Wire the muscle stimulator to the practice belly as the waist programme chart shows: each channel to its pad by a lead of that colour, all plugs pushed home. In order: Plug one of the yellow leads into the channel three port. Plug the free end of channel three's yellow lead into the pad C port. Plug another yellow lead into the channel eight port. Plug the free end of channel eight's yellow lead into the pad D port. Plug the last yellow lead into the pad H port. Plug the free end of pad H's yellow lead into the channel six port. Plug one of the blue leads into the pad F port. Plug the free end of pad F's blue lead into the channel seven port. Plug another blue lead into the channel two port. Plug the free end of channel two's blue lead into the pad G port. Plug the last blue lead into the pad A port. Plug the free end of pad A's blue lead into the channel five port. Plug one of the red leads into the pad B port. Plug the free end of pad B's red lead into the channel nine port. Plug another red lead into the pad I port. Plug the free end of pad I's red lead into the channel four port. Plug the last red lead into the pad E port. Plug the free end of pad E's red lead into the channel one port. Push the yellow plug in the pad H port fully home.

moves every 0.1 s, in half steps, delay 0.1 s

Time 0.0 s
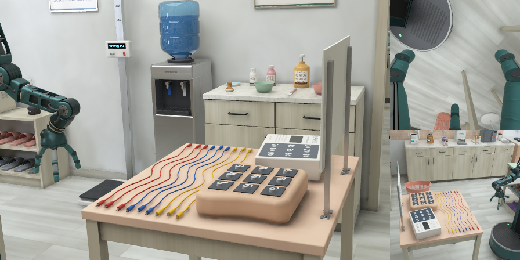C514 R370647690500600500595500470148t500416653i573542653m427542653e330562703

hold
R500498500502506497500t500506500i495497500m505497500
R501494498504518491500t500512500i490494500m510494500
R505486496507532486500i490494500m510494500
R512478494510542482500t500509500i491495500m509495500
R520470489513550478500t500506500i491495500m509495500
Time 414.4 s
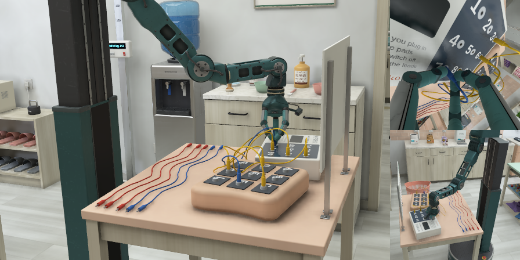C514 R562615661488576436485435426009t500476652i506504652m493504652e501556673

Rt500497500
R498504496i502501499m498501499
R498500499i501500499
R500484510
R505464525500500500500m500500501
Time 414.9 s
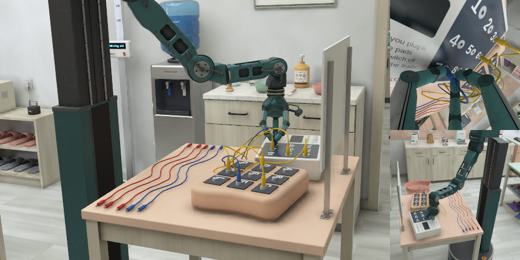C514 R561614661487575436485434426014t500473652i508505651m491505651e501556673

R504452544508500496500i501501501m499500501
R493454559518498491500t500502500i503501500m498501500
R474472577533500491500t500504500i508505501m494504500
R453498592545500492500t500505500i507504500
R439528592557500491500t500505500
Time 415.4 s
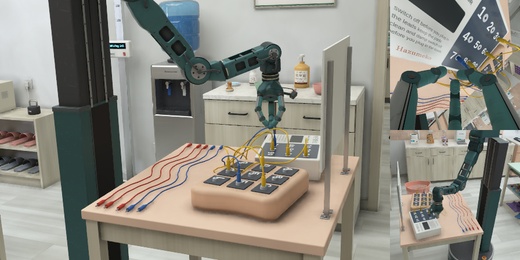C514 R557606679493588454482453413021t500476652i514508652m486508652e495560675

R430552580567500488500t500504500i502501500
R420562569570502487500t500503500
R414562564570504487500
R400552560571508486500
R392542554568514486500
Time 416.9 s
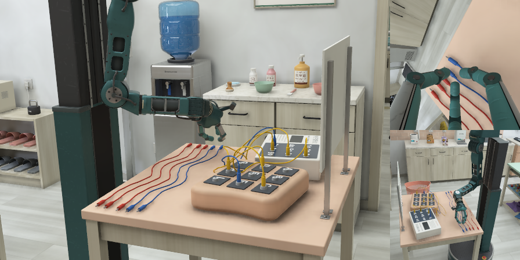C514 R515625711523582553467558425021t500481652i516509652m484509652e432573662

R510510521500494500500
R519526543500488500500
R525536549500488500500
R520542541500490500500
R513536524
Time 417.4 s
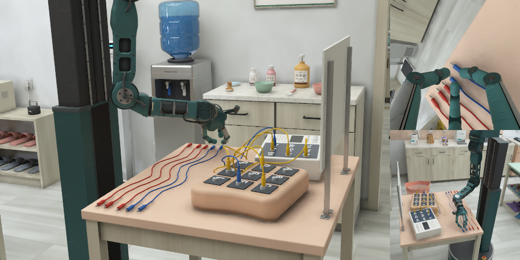C514 R519632720519582554473557423021t500481652i516509652m484509652e442574662

R507524507501502498500
R509512497505510496500
R513508492513518495500
R514508490520520492500
R513508492525518488500
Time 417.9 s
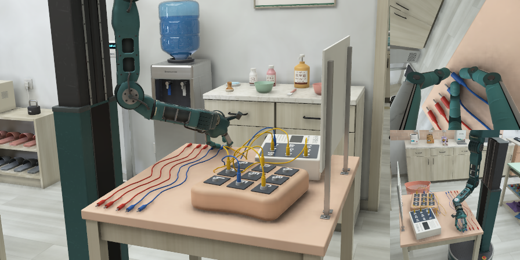C514 R522636720527576559468565431020t500481652i516509652m485509652e443574662

R507510493524510487500
R499512494521500488500
R497512498513498492500i502501501
Rt500502500i501500501m499500501
Rt500503499i498499500m501499500
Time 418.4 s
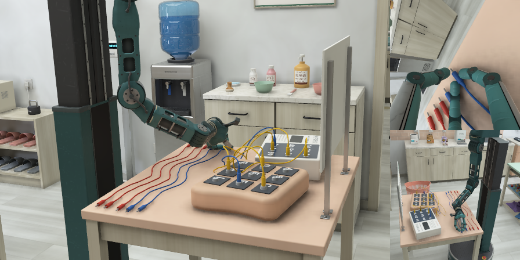C514 R523637719535563569472577443018t500481652i515508651m486508651e446574663

R499512502t500506498i494497498m506497498
R499512502t500508496i490494495m509495495
Rt500505498i494496497m506497497
R499510502t500504498i493496496m507496496
R499512502t500500501i495497498m505497498
Rt500501500i493496497m506496497
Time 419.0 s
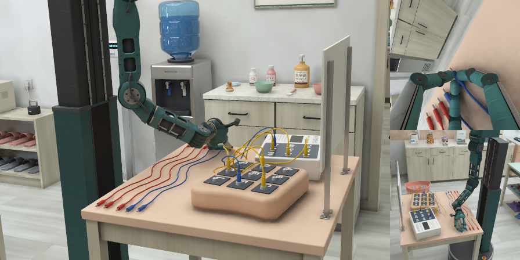C514 R523637719535563569472577443006t500490649i511506650m489506649e446574663

Rt500501500i493496497m507496497
R499514502t500502499
R499512502i493496496
R499506502t500501499
R499498502
R499486502
R499476502
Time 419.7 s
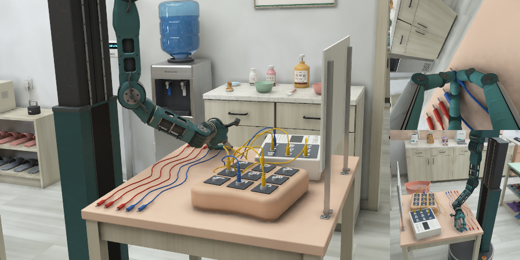C514 R523637719535564568471577443006t500491648i511506650m489506650e445574663

R497468501
R498466499
R500476500
hold
hold
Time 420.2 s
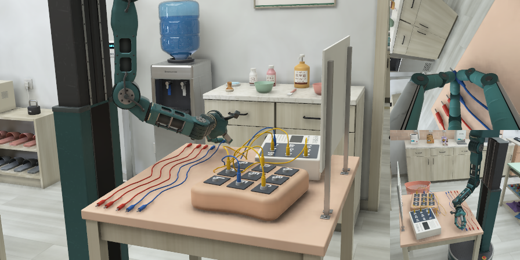C514 R523630719535564568471577442006t500491648i511506650m489506650e441574662

hold
hold
hold
hold
hold
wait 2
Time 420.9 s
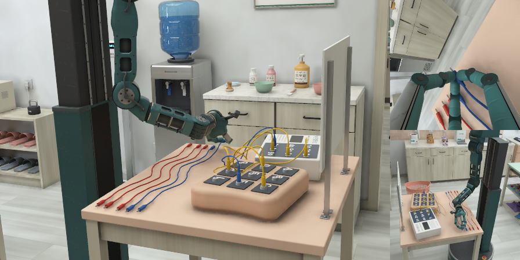C514 R523630720535564568471577443006t500491648i511506650m489506650e441574662

hold
hold
hold
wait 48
R509490494493488495500
R522478486487478491500t500502499i489494494m511494494
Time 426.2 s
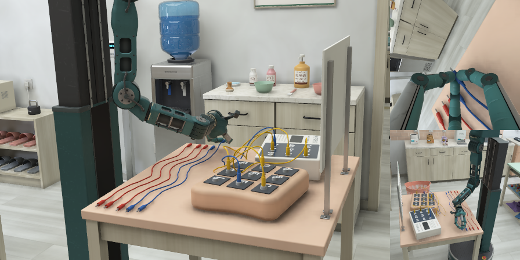C514 R523629719533565569474576441006t500491648i511506650m489506650e442574663

R553468469475476487500t500503499
R581460454464476485500
R600452448457476485500m511494493
R605446446453476487500
R603438443454478490500
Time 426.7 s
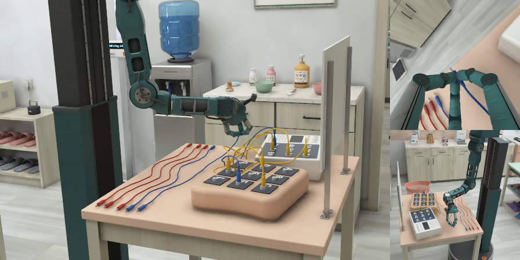C514 R544619708529580552499555416003t500494647i510506650m490506650e462574663

R598436436454482492500
R589434425453486494500m511494494
R579436418453488497500
R572438411452492503500
R566442405449496506500
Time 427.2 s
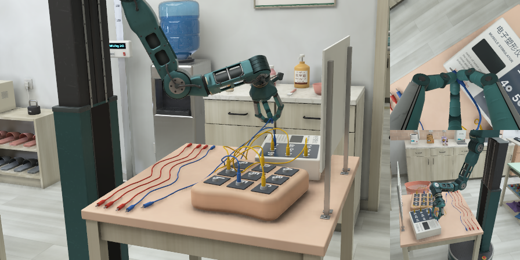C514 R568601684527595514513511401003t500494647i510506650m490506650e489565662

R566450402443498509500
R565466399435500509500
R559492395433498509500
R545518393433498509500
R528536400439496511500
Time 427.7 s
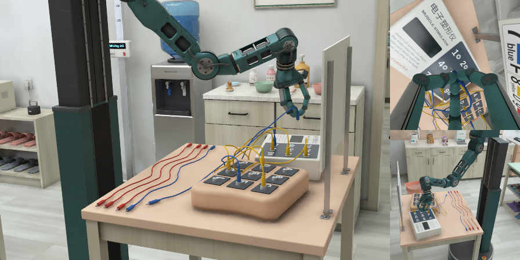C514 R582597657519592465515462409003t500494647i510506650m490506650e509550662

R512546416448496512500
R504546449462496510500
R500544483475498505500
R500546500487500501500
R499546504
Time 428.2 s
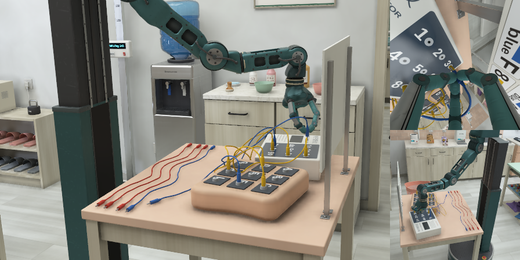C514 R584608644513577438520437425003t500494647i510506650m490506650e514545665

R499528502
R499512502
hold
hold
hold
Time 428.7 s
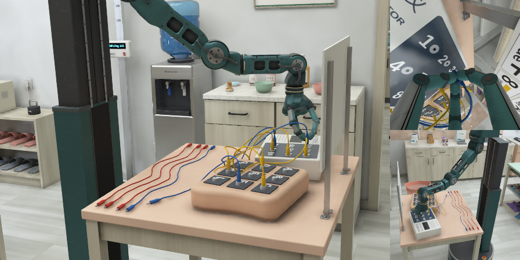C514 R584611644514577438519437425003t500494647i510506650m490506650e514545665

hold
hold
hold
hold
hold
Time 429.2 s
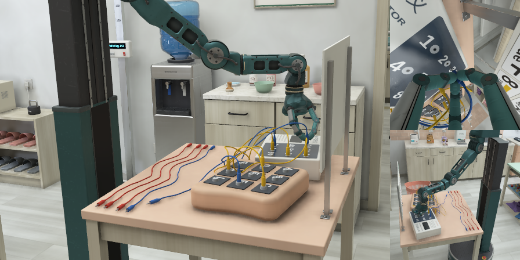C514 R584611644514577438520437425003t500494647i510506650m490506650e514545665

hold
hold
hold
hold
hold
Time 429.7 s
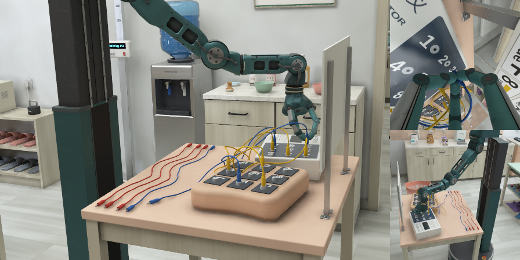C514 R584611644514577438520437425003t500494647i510506650m490506650e514545665

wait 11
R500504500500498500500
R500508500499496502500
R500510500
R502510501
R502510501
R499508502
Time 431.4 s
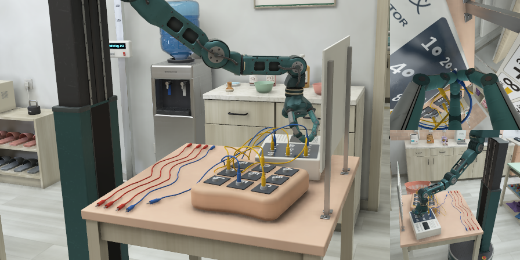C514 R584614645514577438521436426003t500494647i510506650m490506650e515544665

R500506500
R500506500
hold
hold
hold
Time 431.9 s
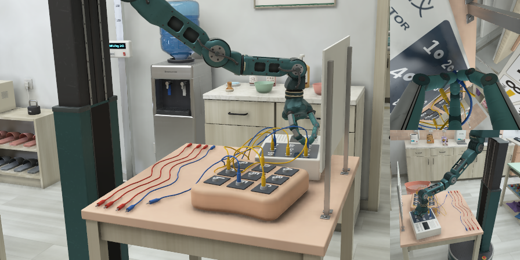C514 R584615645514577438521436426003t500494647i510506650m490506650e515544665

hold
R500502500t500502499i487492492m513493492
R500506500m513492492
R499510497
R499512497t500501499
hold
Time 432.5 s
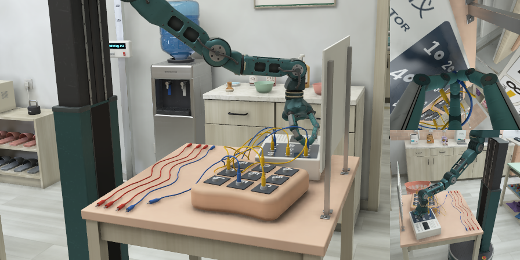C514 R584616644515577438521436426002t500495647i510506650m490506650e516543665

R498508499502500501500
hold
hold
hold
Rt500500499i488493493m512493493
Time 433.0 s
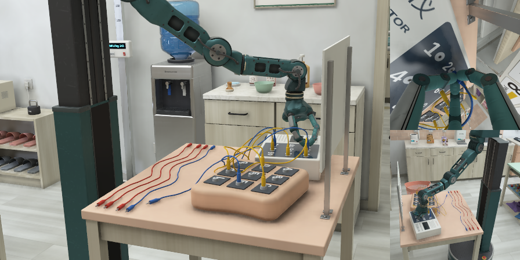C514 R584616644515577438521437426003t500495647i510506650m490506650e516543665

Rt500495502i495497497m505497497
R501500496500502500500t500487505i505503501m495503501
R501492488498504499500t500485506i508505503m492505503
R501484484498504496500i509505503m491505503
R503480482496504495500
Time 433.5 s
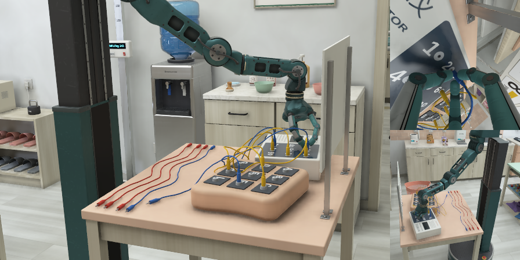C514 R584615643514577437519436426019t500482652i515509652m485509651e515544665

R504484488t500504501i497498501m503498501
R502490494498502499500t500501500i495497500
Rt500502499
Ri494497499m506497499
Ri495497499m506497499
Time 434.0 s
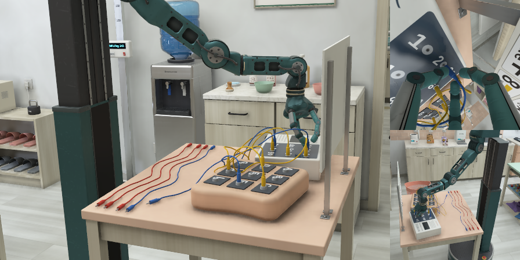C514 R585613641514576436517435426019t500478653i514508653m486508653e515544664

Ri495497500
Ri496497500m505497500
Ri496498500m504498500
Ri495497499m504498500
Rt500504499i496498498m503498498
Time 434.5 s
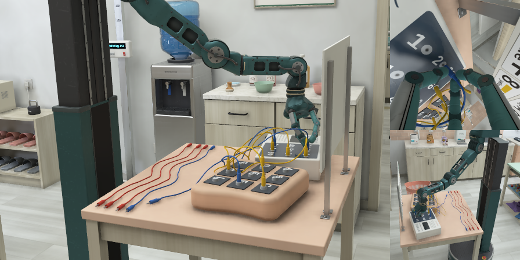C514 R585613641514576436517435426011t500478653i509505653m492505653e515544664

Rt500510496i490494493m510494493
Rt500516493i482490488m517490488
Rt500518492i480489487m519489487
hold
hold
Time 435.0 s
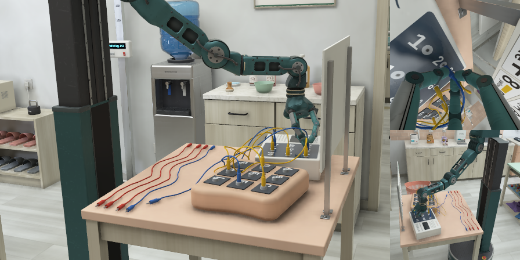C514 R584613642514576436517435426006t500479652i506504652m495503651e515544664

hold
hold
R502502494
R502504494498500499500
R502510494
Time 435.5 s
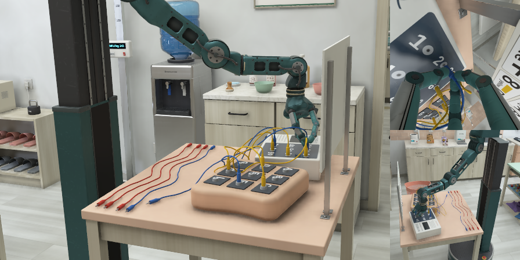C514 R585613642514576437517435426006t500479652i506504652m495503651e515544664

R500516493
R501520491
R500524490
R501526488
R501530488
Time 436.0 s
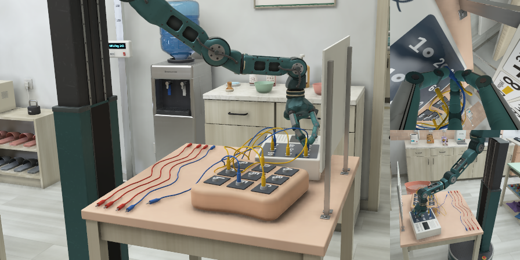C514 R585615642515576437517435426005t500480652i506504652m495503651e516542664

R502522490
R501520491
R501514491
R501508491
R501506491
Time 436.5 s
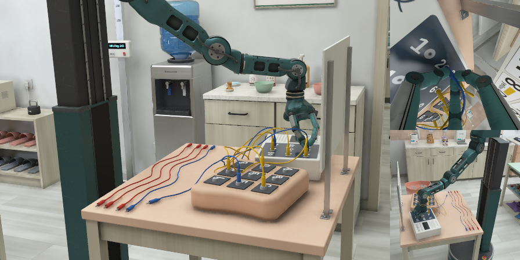C514 R585615642515576437517435426005t500480652i506504652m495503651e516543664

hold
hold
Rt500516493i483490487
Rt500513495i489494491m510494492
Rt500507498i501500497m498501498
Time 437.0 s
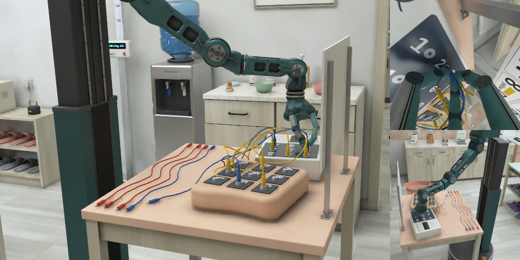C514 R585615642515576437517435426006t500480652i506504652m495503651e516543664

Rt500502500i509505500m490506501
Ri510506501m489506502
R501504491i510506502m489506503
R502500494i505503501m495503501
R498482506i501501500m499501500
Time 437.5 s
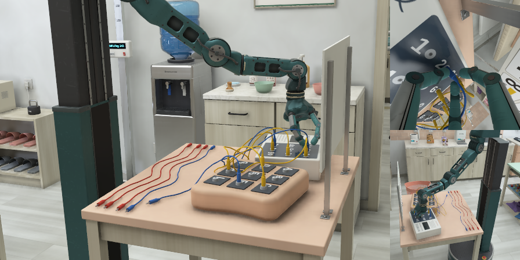C514 R585615642515576436517435426023t500480652i517510652m483510653e515543664

R494462520498498499500t500502501
R489450529496486499500t500503500
R483448525489474502500t500501500
R472446498477460506500
R461444465464450509500t500499500
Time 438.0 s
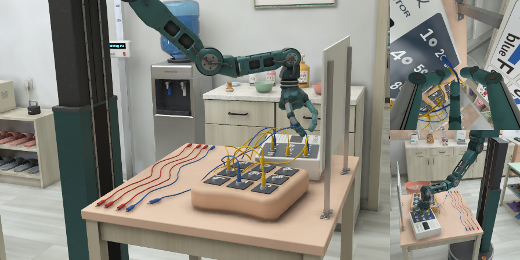C514 R582602645526571434530429436021t500482653i517510652m483510652e506553667

R448448437456444514500
R437456422451444517500
R418468419451446522500
R400478423453448529500
R384488432458456532500
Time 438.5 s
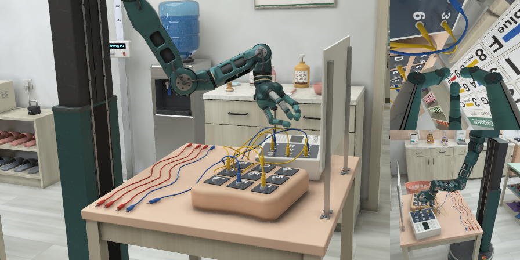C514 R564591627551550430562422491022t500481653i517510652m483510652e482568664

R376494441463464535500
R370498449468472539500
R368500455473476542500
R368504462478480546500
R369508465482482551500
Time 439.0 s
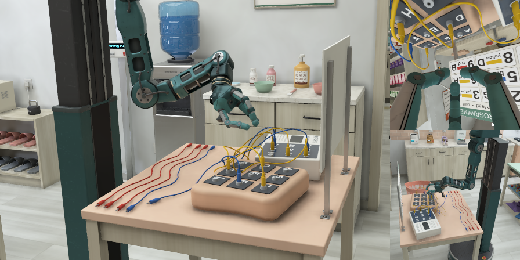C514 R530590614553551432583451528022t500481653i517510652m483510652e452574663

R371518469488484560500
R376532472495484567500
R391548478500486573500
R406562481506490575500
R422574482510494577500
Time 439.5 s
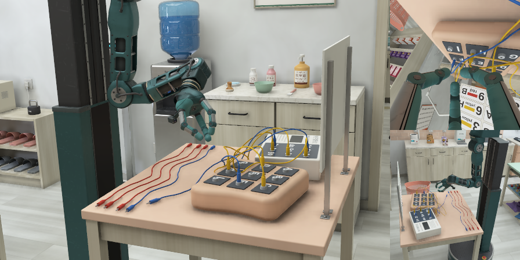C514 R499600607525573437591505542022t500481653i517510652m483510652e438574666

R431578484511496576500
R437578486511498576500
R437576486511500576500
R443566484509500572500
R451556486507500563500
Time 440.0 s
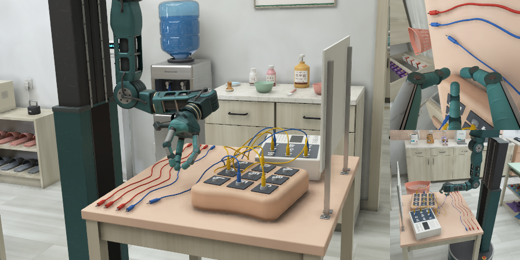C514 R480620603472578444567557547022t500481653i517510652m483510652e446574664

R466544486509502550500
R479532488511504537500
R491518492508502520500
hold
hold
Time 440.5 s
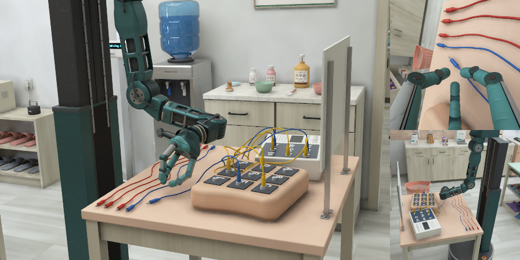C514 R474627601450570450549571550022t500481653i517510652m483510652e455574661

R499500502
hold
hold
hold
R500502500
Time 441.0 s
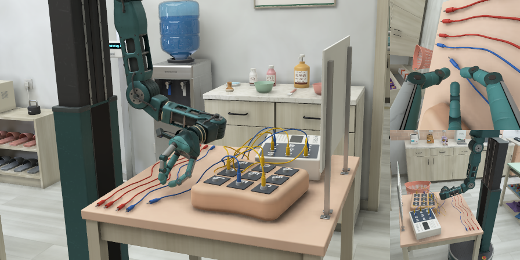C514 R474627601450571450549571550022t500481653i517510652m483510652e455574661

R500502500
hold
hold
R482508480495504504500
R464518460493506507500
R460528455492506509500
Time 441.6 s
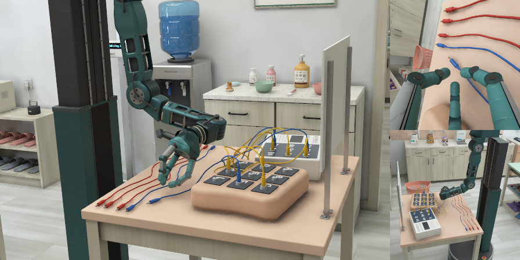C514 R472629598448569449549573548022t500481653i517510652m483510652e456574660

R469532464493506507500
R482530480
R496522492
R500516500
R500512500
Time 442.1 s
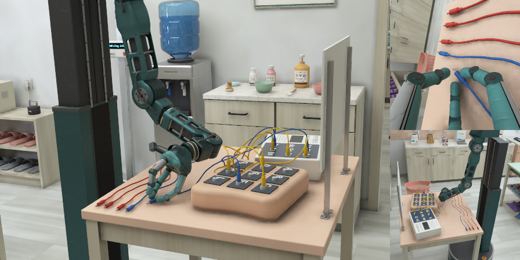C514 R466636592444564448548576543022t500481653i517510652m483510652e461573656

R500512500
R500512500i500500501
R499512502502500501500
Rt500501500i501500502m500500501
R498512499t500503499i500500501m501499500
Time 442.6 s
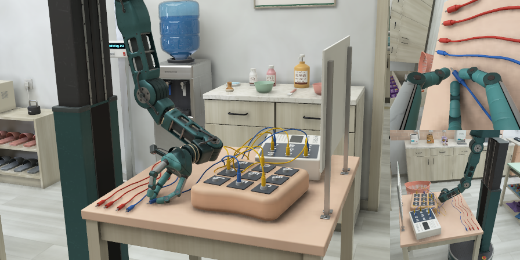C514 R466637592443564448547577543017t500481653i514508651m486508651e463573656

R498512499t500507497i496498498m505497498
R498512499t500510496i493496496m508495496
R498512499t500506498i496498498m505497498
R498512499t500504498i494497497m507496497
Rt500499500i497498499m503498499
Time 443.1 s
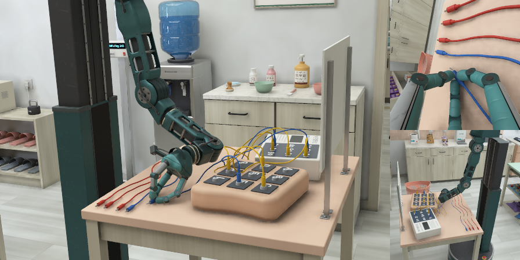C514 R466637592443564448547577543006t500491649i511506649m489506650e463573655

R498514499t500501499i494497497m506496497
Rt500502499i494496497
Rm507496497
hold
R498506499
R498498499
R498488499
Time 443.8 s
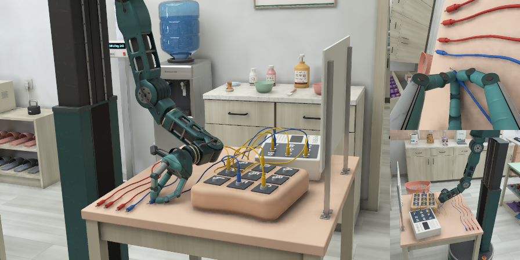C514 R467637592443564448547577543005t500493648i511506649m490506650e463573656

R497476501m507496496
R499468502
R499466502
R499478502
hold
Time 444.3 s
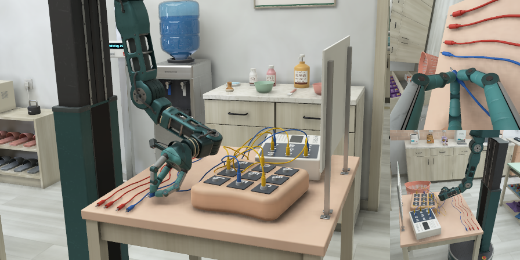C514 R466630592443564448547576544005t500493648i511506650m490506650e458574658

R501498498
hold
hold
hold
hold
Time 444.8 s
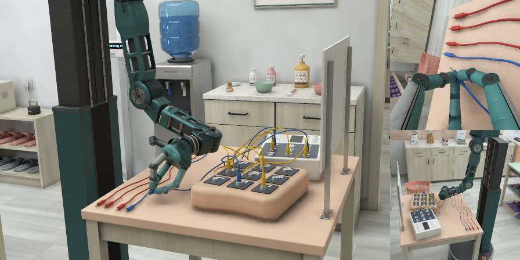C514 R466630592443564448547577543005t500493648i511506650m490506650e458574658

hold
hold
hold
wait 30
R504474501509494494500t500498501i495497497m505497497
R513446502521490488500t500502499i491495495m509495495
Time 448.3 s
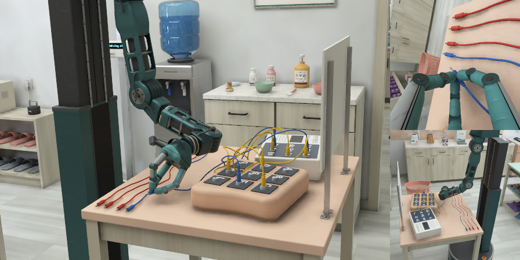C514 R467628592445566449548575546005t500493648i511507650m490506650e456574660

R527430507534488482500t500503499i489494494m510494494
R544428511544486482500
R553426515550484481500t500502499m511494494
R558424518550482481500
R560424519548478477500
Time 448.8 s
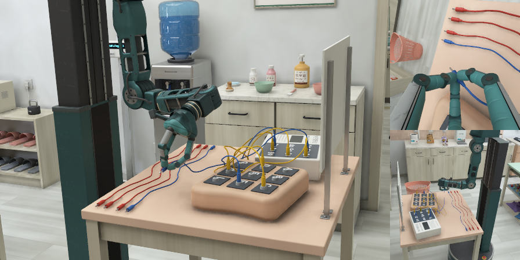C514 R479610596464590474550542576003t500495647i511506650m490506650e454574661

R562428519544472475500
R566434521536464476500
R572442523528460478500
R573452524527458475500
R569460523531456470500
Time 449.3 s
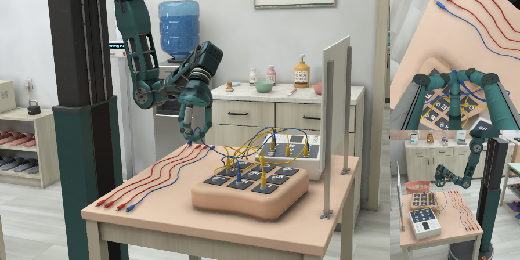C514 R497594602489599497526505596003t500495647i511506650m490506650e463573653

R562474523535460463500
R558488521541466462500
R566504521540472467500
R576518521538476477500
R580530521541482497500
